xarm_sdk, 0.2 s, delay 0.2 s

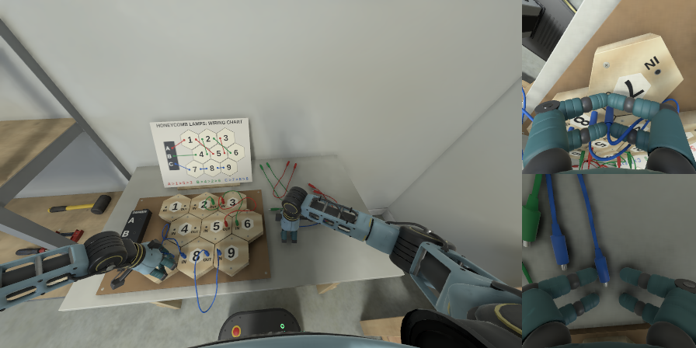R 421 -137 -7, 1 1 -100, -99 12 0, 23, tips 19 -20 109, 19 20 109, -19 20 109, -19 -20 109. L 326 285 58, 18 -19 -97, 70 71 -1, 0, tips 19 4 110, 19 -7 110, -19 -9 103, -19 9 102. Base. Head -5 48. Camera 125 -8 674, 67 -6 -74, -9 -100 0
right.set_servo_cartesian([421.2, -137.5, -7.4, -179.8, 0.9, -97.1])
right.set_gripper_position(178)
right.move_thumb(18.6, -19.9, 108.7)
right.move_index(18.6, 19.7, 108.6)
right.move_middle(-18.6, 19.9, 108.6)
right.move_ring(-18.6, -20.0, 109.1)
left.set_servo_cartesian([326.1, 284.7, 57.7, -179.5, 15.1, 135.4])
left.set_gripper_position(0)
left.move_thumb(18.6, 4.2, 109.8)
left.move_index(18.6, -6.8, 110.2)
left.move_middle(-18.6, -9.2, 103.3)
left.move_ring(-18.6, 8.6, 102.5)
base.move(0.0, 0.0, 0.0)
head.move(-5.0, 48.0)

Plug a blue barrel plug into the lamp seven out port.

right.set_servo_cartesian([423.0, -137.8, -9.4, -180.0, 0.9, -97.2])
right.set_gripper_position(183)
right.move_thumb(18.6, -20.3, 109.4)
right.move_index(18.6, 20.5, 109.5)
right.move_middle(-18.6, 19.9, 108.5)
right.move_ring(-18.6, -19.9, 108.5)
left.set_servo_cartesian([326.1, 286.9, 54.0, -179.0, 13.8, 135.6])
left.move_thumb(18.6, 0.1, 106.6)
left.move_index(18.6, -0.5, 105.8)
left.move_middle(-18.6, -5.5, 106.2)
left.move_ring(-18.6, 5.6, 106.8)
base.move(0.1, 0.0, 0.0)
